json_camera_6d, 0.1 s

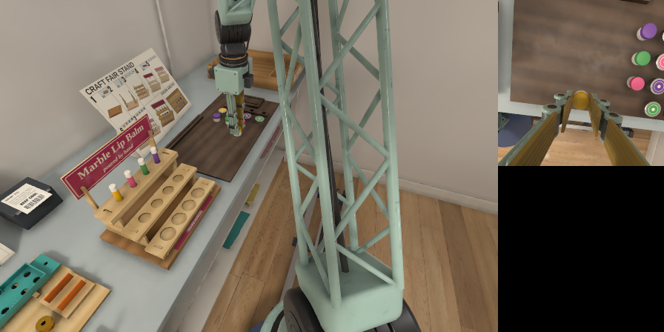R -46 -152 925, 0 71 71, 38 -66 65, 31. Base. Head -38 44. Camera 1443, 0 -72 -70
{"arm": {"position": [-0.046, -0.152, 0.925], "rotation": [-0.925, -0.267, 0.272, 0.381, -0.657, 0.651], "gripper": 0.031}, "base": [0.000, 0.000, 0.000], "head": [-0.661, 0.769]}

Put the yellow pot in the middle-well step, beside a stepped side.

{"arm": {"position": [-0.075, -0.126, 0.883], "rotation": [-0.925, -0.264, 0.272, 0.379, -0.642, 0.667], "gripper": 0.000}, "base": [0.000, 0.000, 0.000], "head": [-0.660, 0.769]}
